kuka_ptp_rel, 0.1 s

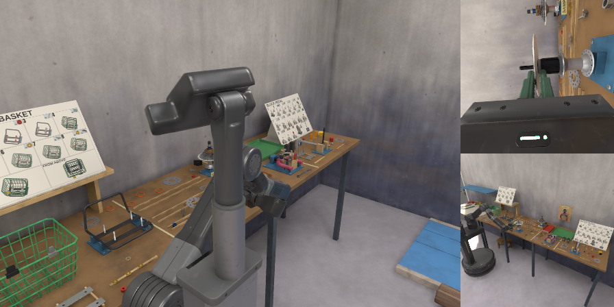R joints 84 64 56 100 75 148, 357 -661 138, 98 -20 2, 2 0 -100, 9. Torso joints 445. Base. Camera -473 342 812, 60 -70 -38, -76 -65 -1

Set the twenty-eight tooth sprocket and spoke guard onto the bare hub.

GRIP(18.4)
